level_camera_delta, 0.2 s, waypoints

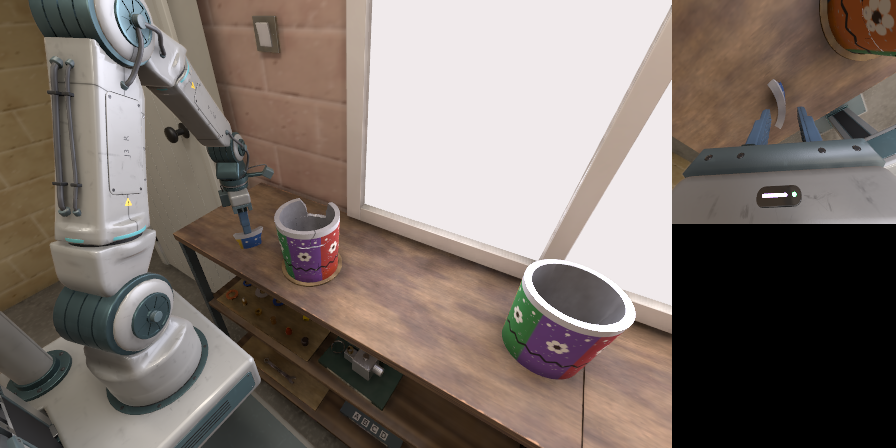R -265 500 669, 1 100 -4, 41 -4 -91, 38. Camera 579, -1 60 80, 100 2 0

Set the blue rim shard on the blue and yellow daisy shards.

R500502500501500500500
